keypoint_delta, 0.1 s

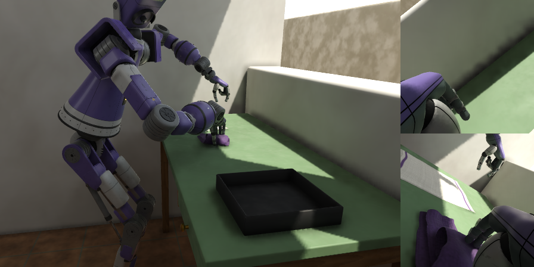R 77 401 1358, 7 95 30, 21 -30 93, 68, tips 15 9 126, 21 91 126, 4 93 126, -13 93 122. L 123 290 1737, 3 100 1, -99 3 -12, 23, tips 15 -20 124, 15 -73 125, 6 -43 74, -10 -41 66. Base. Camera 1230, 0 27 96, 100 -1 0

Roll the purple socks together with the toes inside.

R500498504503495511495511474t500515498i500491500m500494500r500497500 L500500500t500500500i500500500m500500500r500500500 B500500500
